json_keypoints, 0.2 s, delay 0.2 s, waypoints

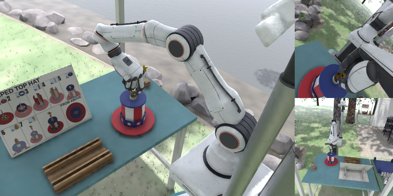R 583 43 1020, -1 -1 -100, -96 -28 1, 12, tips 21 50 176, 33 83 178, 8 83 177, -14 61 80, -31 59 72. Base. Camera -168 661 1857, 53 -51 -68, -66 -75 4
{"arm": {"points": [583.2, 44.9, 1140.1, 597.7, 47.7, 1020.0, 567.3, 38.8, 1020.3], "thumb": [21.2, 50.3, 175.9], "index": [33.2, 83.3, 177.5], "middle": [8.2, 83.2, 177.2], "ring": [-14.0, 61.2, 79.6], "little": [-30.9, 59.3, 72.3]}, "base": [0.0, 0.0, 0.000]}

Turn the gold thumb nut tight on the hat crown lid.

{"arm": {"points": [584.8, 40.5, 1139.3, 592.9, 37.2, 1019.2, 574.0, 43.6, 1019.4], "thumb": [24.4, 58.6, 173.9], "index": [32.2, 79.3, 176.2], "middle": [8.1, 77.7, 175.0], "ring": [-14.2, 61.6, 79.2], "little": [-30.1, 58.7, 73.2]}, "base": [-0.1, 0.6, 0.000]}
